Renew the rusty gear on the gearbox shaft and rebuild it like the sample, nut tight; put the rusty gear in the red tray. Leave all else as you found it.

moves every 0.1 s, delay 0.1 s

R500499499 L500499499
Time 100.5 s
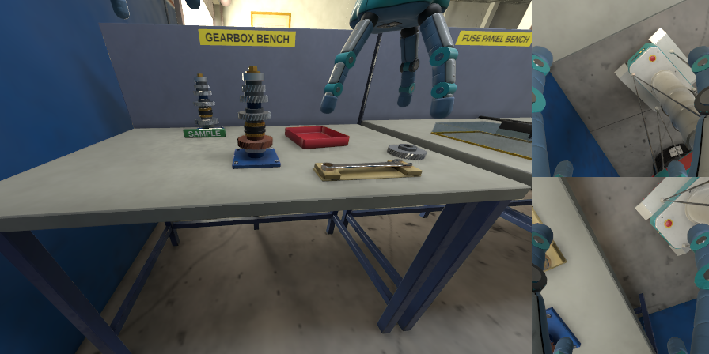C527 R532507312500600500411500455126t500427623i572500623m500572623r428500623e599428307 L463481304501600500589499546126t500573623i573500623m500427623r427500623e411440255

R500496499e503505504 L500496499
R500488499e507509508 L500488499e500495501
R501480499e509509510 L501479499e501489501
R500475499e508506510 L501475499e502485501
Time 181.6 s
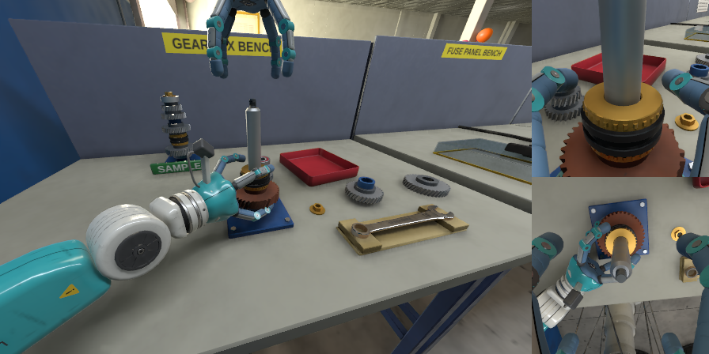C528 R493497330500600501579500439114t500436623i563500623m500563623r436500623e563456328 L491544329562505578557429459095t500551623i551500623m500442622r442500622e418540227

L501481497505500497500m500517500r517500500
L501480498505500497500m500518500r518500500
L500481497505500497500m500519500r519500500
L500481497505500497500m500520500r521500500
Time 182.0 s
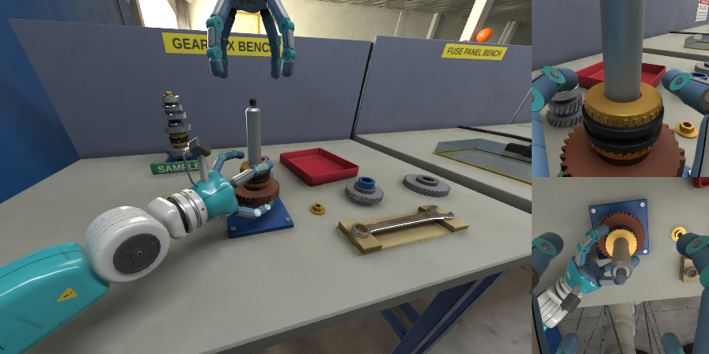C528 R493497330500600501579500439114t500436623i563500623m500563623r436500623e563456328 L491542329562500579556429457094t500551623i551500623m500443622r443500622e418540226

L500480497506500496500m500522500r522500500
L500476496508500494500m500523499r523500499
L499473496511500492500m500524499r524500499
L499472496512500491500m500525499r525500499
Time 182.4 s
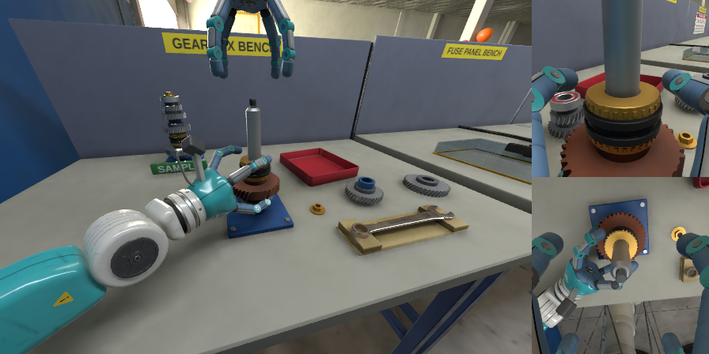C528 R493497330500600501579500439114t500436623i563500623m500563623r436500623e563456328 L490537328561489578551429450093t500551623i551500623m500444622r444500622e416539226

R501499497 L499475495511500492500m500525499r525500499
R501505498 L499478496510500493500m500525499r525500499
R501513499499500500500 L499477497509500493500m500525498r525500498
R500522498 L500472497506500495500m500525498r525500498
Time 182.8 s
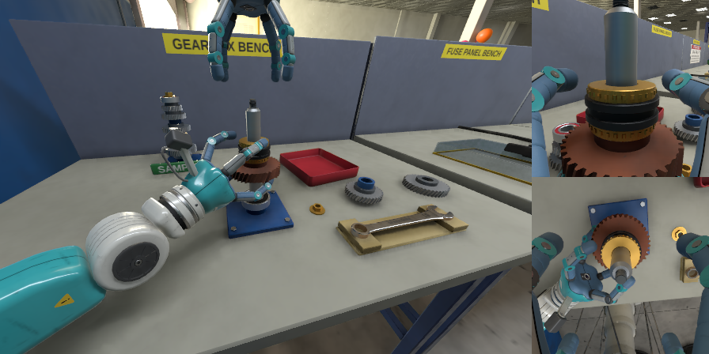C528 R493499330500600501579500439114t500436623i563500623m500563623r436500623e563457329 L490530327559474576545432442091t500551623i551500623m500446623r446500623e416539228

R500530498 L501468498504500497500m500525498r526500498
R501535498 L501468498m500525498
R501535498 L501472498m500525498r526500498
R501529498 L501480498m500525498r526500498
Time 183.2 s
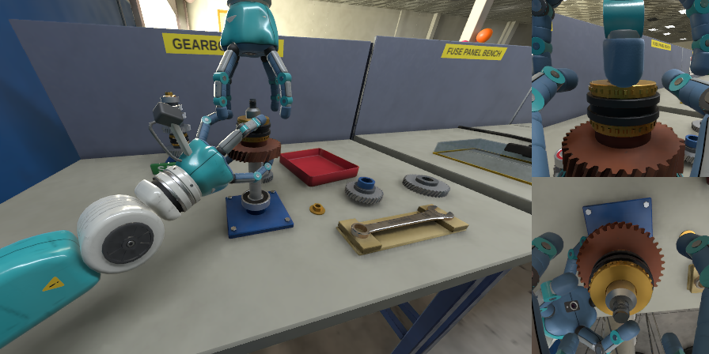C528 R493513330500600500579499439114t500436623i563500623m500563623r436500623e564464330 L489520327559470575543432440089t500551623i551500623m500448623r448500623e416538228

R501521498
R500514498
R500511498 Lr521500497
R500505498 Lm500519497r520500497
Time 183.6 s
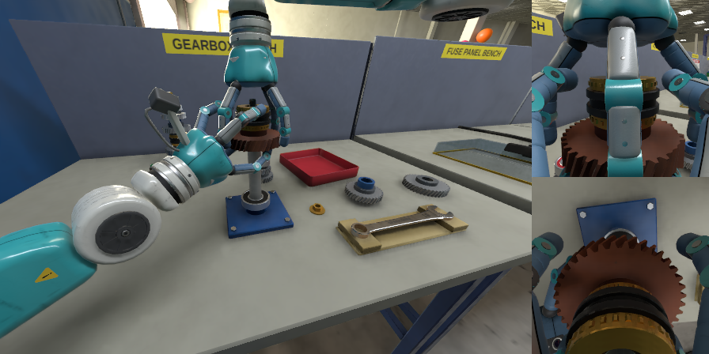C528 R493523330500600500579500439114t500436623i563500623m500563623r436500623e564470330 L489518327559470575543432440084t500551623i551500623m500453623r453500623e416538228

Lm500517498r518500498
Lr517500498
Lm500515498r516500498
Lm500514498r515500498
Lr514500498
Lm500513499
R501497497 Lm500512499r513500499
Lm500511499r512500499
Lr511500499
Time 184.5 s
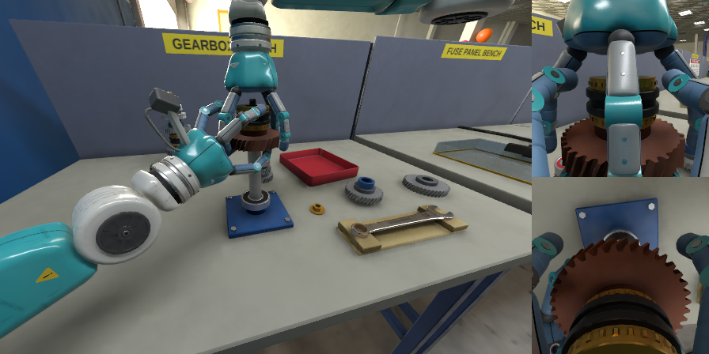C528 R493523330500600500579500439114t500436623i563500623m500563623r436500623e565470330 L489518327559470575543433440084t500551623i551500623m500453623r454500623e416538228

Lm500510499r511500499
Lm500509500r510500500
Rt500509500i492500500m500492500r509500500 Lr509500500
Rt500513500i489500500m500488500r512500500 Lm500508500
Ri489500500m500488500r512500500 Lm500508500r508500500
Rt500507500i490500500m500490500r505500500
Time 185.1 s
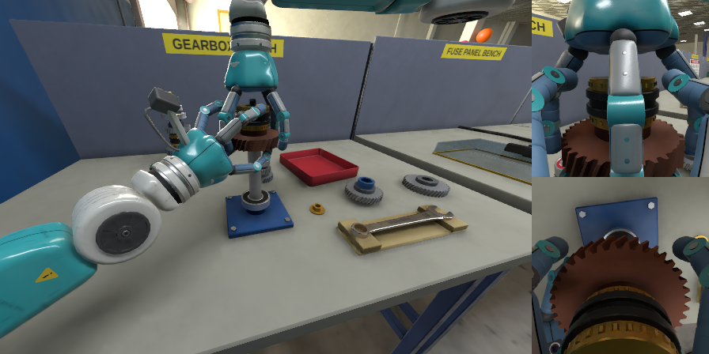C528 R493523330500600500579500439101t500443624i558500623m500558623r443500623e565470330 L489518327559470575542433440085t500551623i551500623m500452623r452500623e416538228

Rt500494500i499500500m500499500 Lm500507500r507500500
Rt500509501i479500499m500479499r522500499 Lm500506500
Rt500525499i460500493m500460492r541500492 Lr506500500
R500498499t500536494i446500483m500447482r553500482 Lm500506500
Lm500505500r505500500
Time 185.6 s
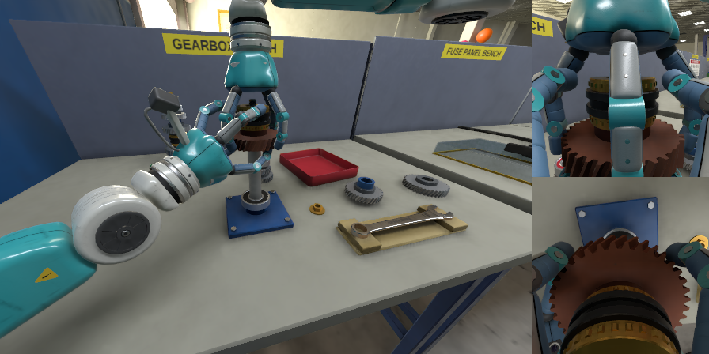C528 R493523330500600500579500439093t500446624i554500623m500552623r448500623e565470330 L489518327559470575542433440085t500551623i551500623m500452623r452500623e416538228

hold
Rr552500482 Lm500504500r504500500
hold
Lm500504500r504500500
L501498499t500503500i502500500m500501501r501500500
L501502499m500500501r499500500
L499505497t500502500m500499501r499500500
R500497498500500501500 L496505493r499500500
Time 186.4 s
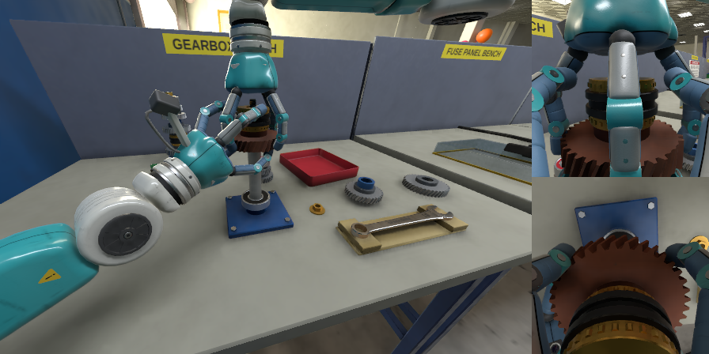C528 R493524330501600500579499439091t500447624i553500623m500551623r448500623e565470330 L489518327558469575542433439090t500553623i553500623m500450624r450500623e416538228

L491504486m500499500r499500500
R500493499 L485502479r499500500
R500488499e500491500 L481501475m500499499r498500500
R500480499 L480500474m500498499
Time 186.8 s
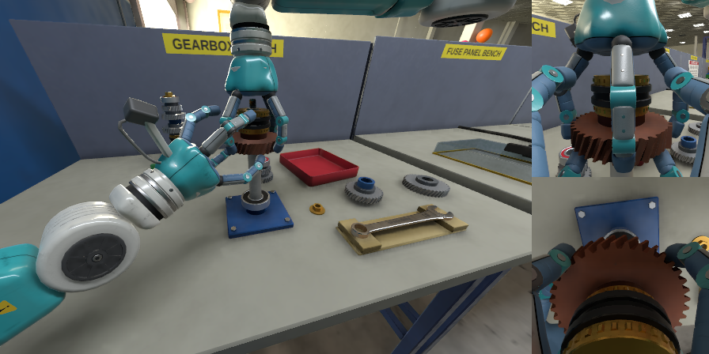C528 R493524330500600499579499439091t500447624i553500623m500551623r448500623e565471330 L485519321558469575542433439091t500553623i553500623m500449624r449500623e412540223

R500466499 L482499476r498500500
R500452499 L486499480
R501445500 L492498487
R502440501 L497498493
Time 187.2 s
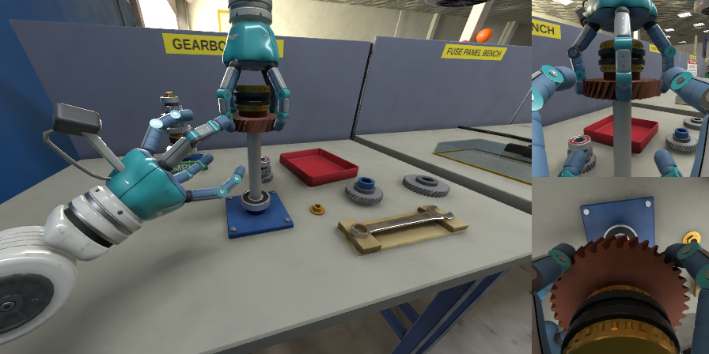C528 R493513330500600499579500439091t500447624i553500623m500551623r448500623e565465330 L478520312558469575542433439093t500553623i553500623m500447623r447500623e405541214

R506451506
R512467512500499500500
R520485520500497499500
R527492530500496500500
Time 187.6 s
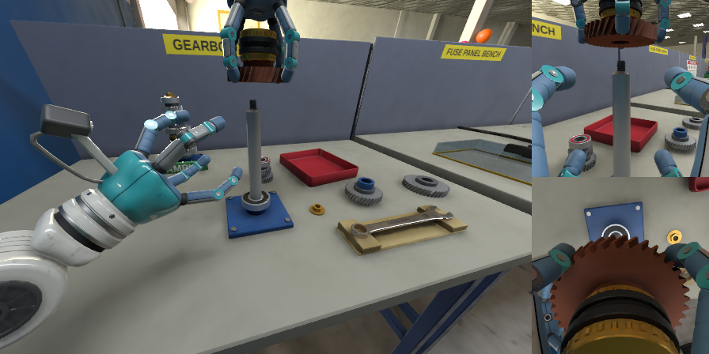C528 R496498334500600499580500440091t500447624i553500623m500551623r448500623e566457329 L477520311558469575542433439093t500553623i553500623m500447623r447500623e404541213

R533502535500496500500
R535509537501495500500
R534515536501495500500
R531520533500495501500
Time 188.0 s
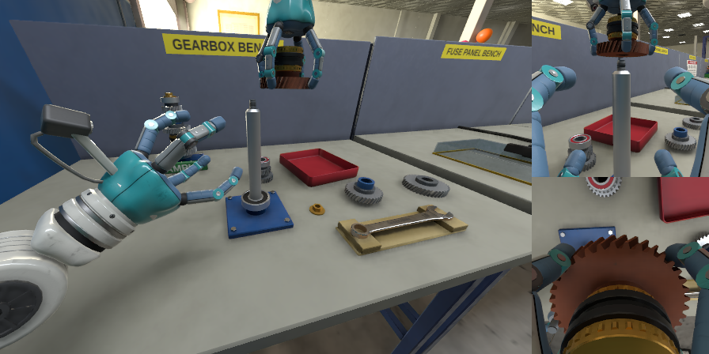C528 R510502350500600499584500445091t500447624i553500623m500551623r448500623e576460328 L477520311558469575542433439093t500553623i553500623m500447623r447500623e403541213

R529526531501495500500
R528531529501495500500
R526533527501495500500
R526532527501496500500
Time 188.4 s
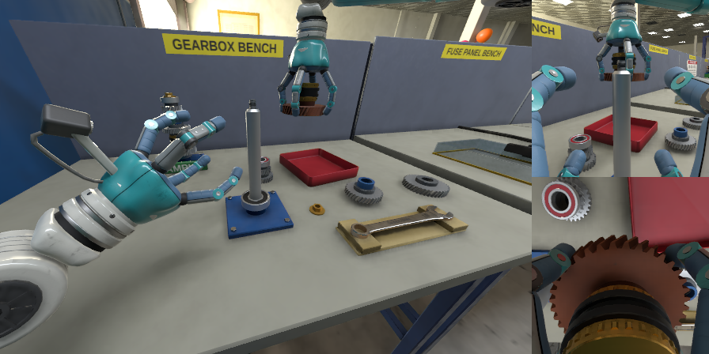C528 R522516364500600499588500452091t500447624i553500623m500551623r448500623e583466328 L477520311558469575542433439093t500553623i553500623m500447623r447500623e404541212

R526532527501496500500
R526532527500495500500
R525533526500495500500
R523533525501496500500
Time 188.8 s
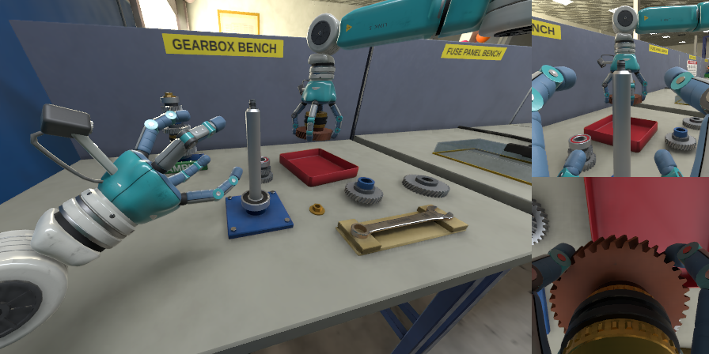C528 R534535378500600499591499459091t500447624i553500623m500551623r448500623e585476327 L477520311558469575542433439093t500553623i553500623m500447623r447500623e404541212

R518535519501496500500
R512537512
R506535504
R502530500
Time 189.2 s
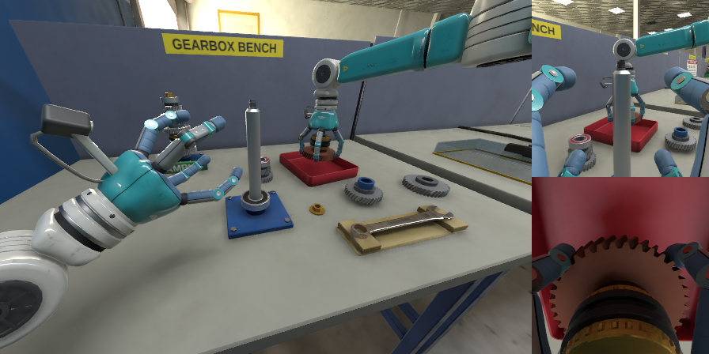C528 R540552384500600499592499462091t500447624i553500623m500551623r448500623e583483328 L477520311558469575542433439093t500553623i553500623m500447623r447500623e403541212

R500520499
R499510498
R499504498
R500502498
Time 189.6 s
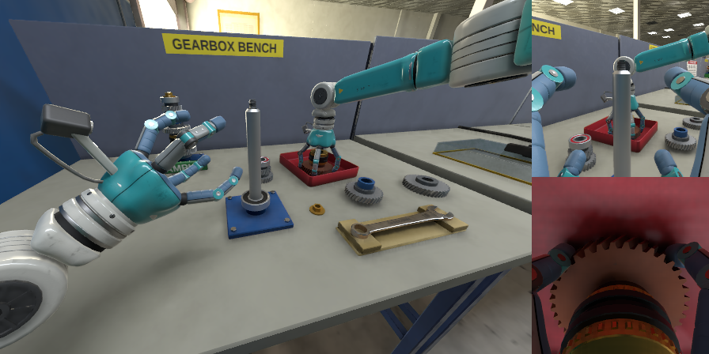C528 R540562385500600500592500462091t500447624i553500623m500551623r448500623e580490327 L477520311558469575542433439093t500553623i553500623m500447623r447500623e404541212

R500503498
R501503498499499501500
hold
hold
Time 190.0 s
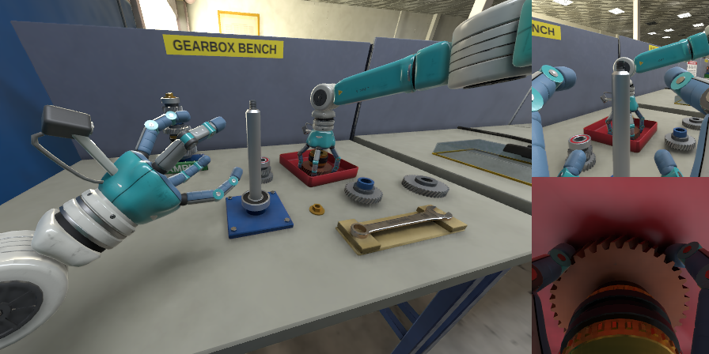C527 R540562385500600501593500462091t500447624i553500623m500551623r448500623e579490328 L477520311558469575542433439093t500553623i553500623m500447623r447500623e404541213

R500506498t500526497i459500491m500459490r541500490
Rt500509501i485500500m500485500r515500500
Rt500499500i501500500m500501500r499500500
R501504498t500498500i502500500m500502500r498500500
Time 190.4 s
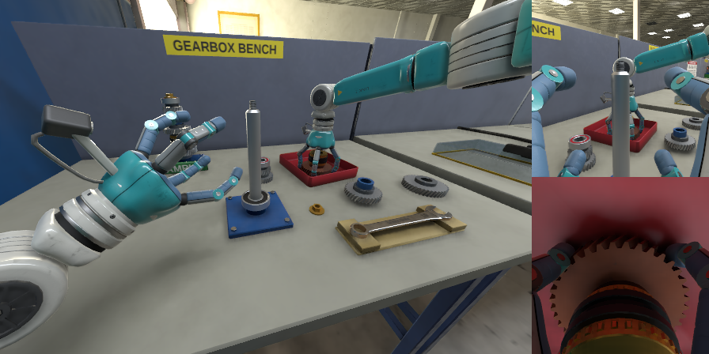C527 R540562386501600500593500462093t500445624i554500623m500552623r448500623e579490328 L477520311558469575542433439093t500553623i553500623m500447623r447500623e404541213

R501500498t500497499i503500500m500503500r497500500
R501495498t500496499i504500500m500504500r497500500
R501489498t500497500r497500500
R501486498i502500500
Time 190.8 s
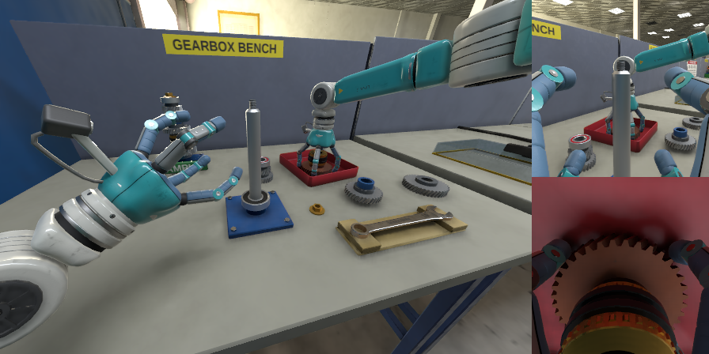C527 R540561385500600500593500463100t500442623i557500623m500555623r444500623e580490328 L477520311558469575542433439093t500553623i553500623m500447623r447500623e403541213

R501486498t500501500i499500500
R501489498i499500500m500501500
R501493499
hold
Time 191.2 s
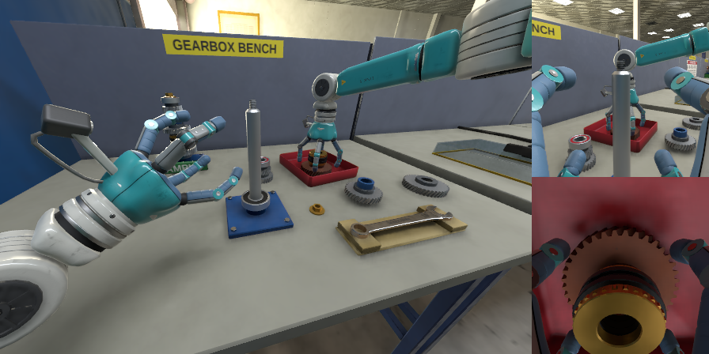C527 R540556385500600500593500463102t500442623i558500623m500557623r443500623e581487328 L477520311558469575542433439093t500553623i553500623m500447623r447500623e404541213

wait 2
L500499499
hold
R500499500
hold
R500499500
hold
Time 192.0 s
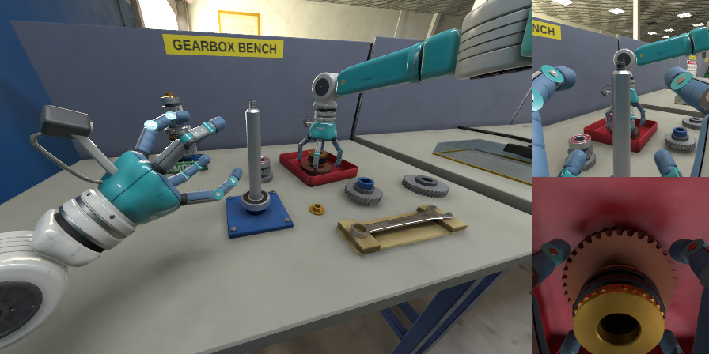C527 R540556385500600500593500463102t500442623i558500623m500557623r443500623e581487328 L477520311558469575542433439093t500553623i553500623m500447623r447500623e403541213

hold
R500499500t500508500i492500500m500492500r508500500
R499499501500500499500t500512500i488500500m500488500r512500500
Ri488500500m500488500r512500500
Rt500507500i488500500m500488500r512500500
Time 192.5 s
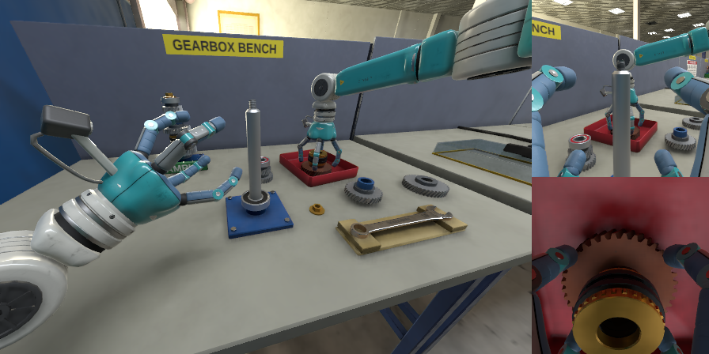C527 R540557385501600500593499463082t500452623i548500623m500548623r452500623e580487328 L477520311558469575542433439093t500553623i553500623m500447623r447500623e403541213

R500499499t500504500i489500500m500489500r511500500
Rt500504500i495500500m500495500r505500500
Rt500505500i495500500m500495500r505500500
Rt500507500i494500500m500494500r506500500
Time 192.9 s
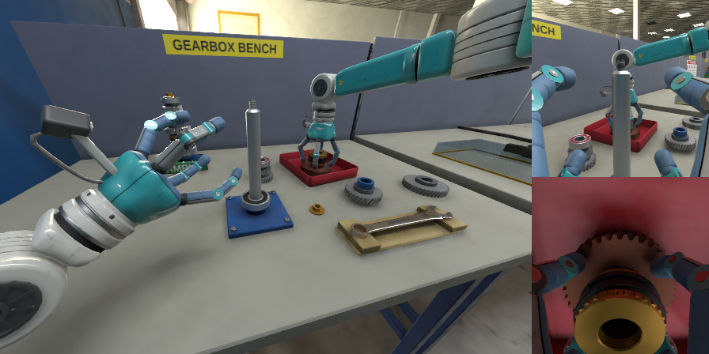C527 R540557385501600500593499463069t500457623i540500623m500539623r460500623e580487328 L477520311558469575542433439093t500553623i553500623m500447623r447500623e403541213

Rt500512500i489500500m500489500r511500500
Rt500512500i495500500m500495500r505500500
Rt500506500i495500500m500494500r505500500
Rm500498499
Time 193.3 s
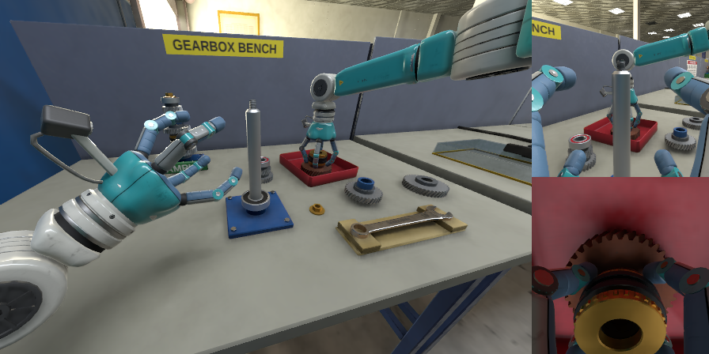C527 R540557385501600500593499463051t500467624i532500624m500532623r468500623e580487328 L477520311558469575542433439093t500553623i553500623m500447623r447500623e403541213

Rt500507498i488500497m500488497r511500497
Rt500514495i479500493m500479493r520500493
Rt500519493i473500489m500473489r526500489
hold
Rm500475489
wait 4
R500497499
hold
hold
R500489500
R500479500
R501467499
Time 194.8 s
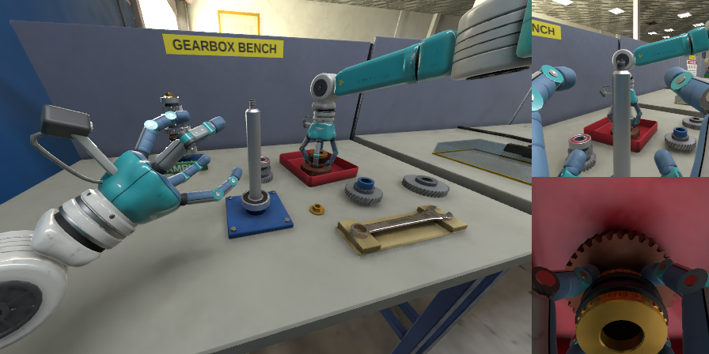C528 R540556385501600499593499463048t500469623i531500623m500530623r470500623e580487328 L477520311558469575542433439093t500553623i553500623m500447623r447500623e403541213

R504461497501501500500
R510465496
R518474493500502500500
R530485489500504500500
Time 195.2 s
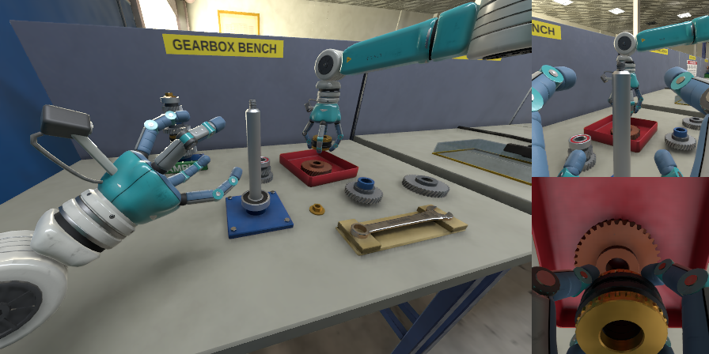C527 R542543385501600501592500462048t500469623i531500623m500530623r470500623e585480328 L477520311558469575542433439093t500553623i553500623m500447623r447500623e403541213

R540492485500505500500
R547496482500505500500
R549496481500505501500
R550496481500506501500
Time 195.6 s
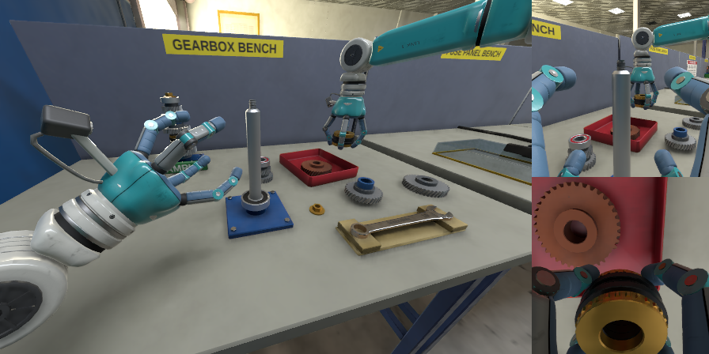C528 R557540379501600500590499456048t500469623i531500623m500530623r470500623e600476322 L477520311558469575542433439093t500553623i553500623m500447623r447500623e403541213

R551496481500506500500
R552496481500506500500
R551496481500506500500
R551496481500506500500
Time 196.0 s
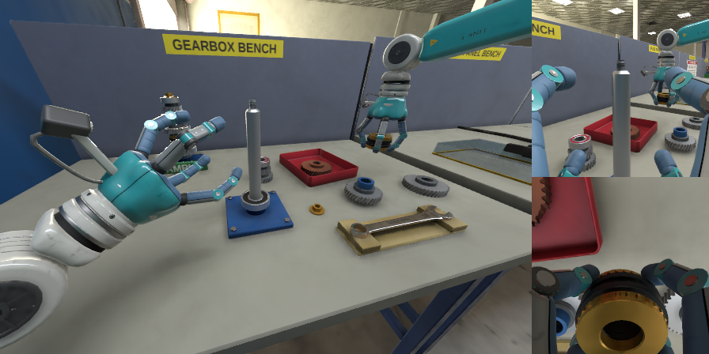C528 R579540371500600501586500448048t500469623i531500623m500530623r470500623e616470311 L477520311558469575542433439093t500553623i553500623m500447623r447500623e403541213

R550497481500506500500
R547497482500505500500
R542496485499504500500
R532496488499503499500
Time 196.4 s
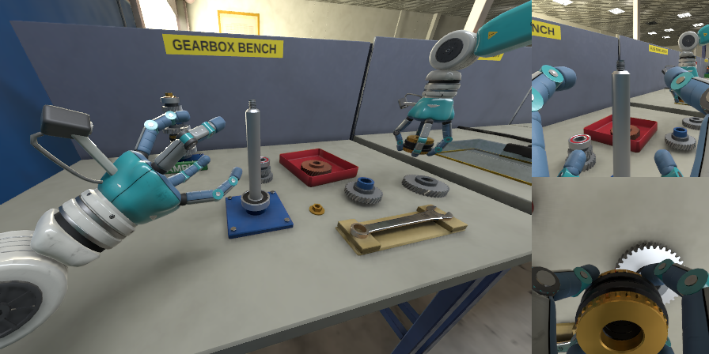C527 R600540364500600501581500441048t500469623i531500623m500530623r470500623e625463300 L477520311558469575542433439093t500553623i553500623m500447623r447500623e403541213

R521497492500503499500
R510497495
Ri475501489r525501490
Ri475501489r525501490
